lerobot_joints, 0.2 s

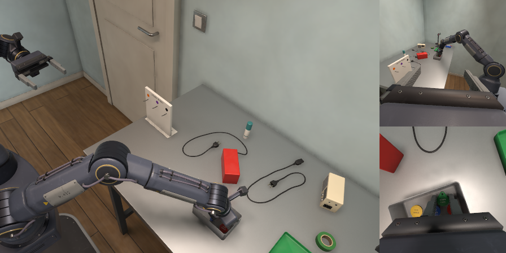R joints 19 53 -40 54 34 50 136, 591 -585 870, 36 -8 -93, -21 -98 0, 30. L joints 13 -6 -2 118 61 78 66, 359 124 1178, 22 -95 -20, -97 -23 1, 110. Torso joints 487. Base. Camera 145 -773 1774, 52 47 -71, 72 -69 7
{"right_j1.pos": 19.3, "right_j2.pos": 52.6, "right_j3.pos": -40.1, "right_j4.pos": 53.9, "right_j5.pos": 33.9, "right_j6.pos": 49.9, "right_j7.pos": 135.9, "right_grip.pos": 28, "left_j1.pos": 12.7, "left_j2.pos": -5.8, "left_j3.pos": -1.8, "left_j4.pos": 117.8, "left_j5.pos": 61.1, "left_j6.pos": 78.5, "left_j7.pos": 66.3, "left_grip.pos": 100, "t1.pos": 486.8, "forward.pos": 0.0, "left.pos": 0.0, "turn_left.pos": 0.0}

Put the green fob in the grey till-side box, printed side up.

{"right_j1.pos": 19.6, "right_j2.pos": 52.7, "right_j3.pos": -39.9, "right_j4.pos": 53.6, "right_j5.pos": 33.9, "right_j6.pos": 50.3, "right_j7.pos": 135.4, "right_grip.pos": 38, "left_j1.pos": 12.7, "left_j2.pos": -5.8, "left_j3.pos": -1.8, "left_j4.pos": 117.8, "left_j5.pos": 61.1, "left_j6.pos": 78.4, "left_j7.pos": 66.3, "left_grip.pos": 100, "t1.pos": 486.8, "forward.pos": -0.1, "left.pos": -0.2, "turn_left.pos": 0.0}
